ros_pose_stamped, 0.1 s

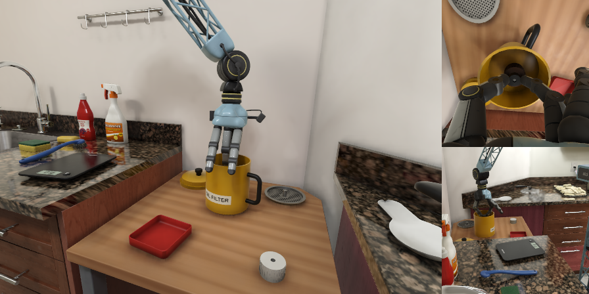R 550 -565 156, -4 1 -100, -97 25 4, 21, tips 0 -25 176, 30 118 163, 0 20 177, -30 118 163. Camera -112 -523 368, 97 -2 -25, -2 -100 3
pose: {position: {x: 0.5501, y: -0.5655, z: 0.1563}, orientation: {x: 0.612, y: -0.791, z: -0.014, w: 0.013}}
gripper: {position: 0.0211}
thumb: {thumb_x: 0.0000, thumb_y: -0.0245, thumb_z: 0.1756}
index: {index_x: 0.0303, index_y: 0.1178, index_z: 0.1626}
middle: {middle_x: 0.0000, middle_y: 0.0199, middle_z: 0.1774}
ring: {ring_x: -0.0303, ring_y: 0.1180, ring_z: 0.1626}

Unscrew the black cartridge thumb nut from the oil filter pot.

pose: {position: {x: 0.5503, y: -0.5646, z: 0.1568}, orientation: {x: 0.760, y: -0.650, z: -0.010, w: 0.020}}
gripper: {position: 0.0064}
thumb: {thumb_x: 0.0000, thumb_y: -0.0119, thumb_z: 0.1718}
index: {index_x: 0.0303, index_y: 0.1098, index_z: 0.1686}
middle: {middle_x: 0.0000, middle_y: 0.0039, middle_z: 0.1713}
ring: {ring_x: -0.0303, ring_y: 0.1101, ring_z: 0.1686}
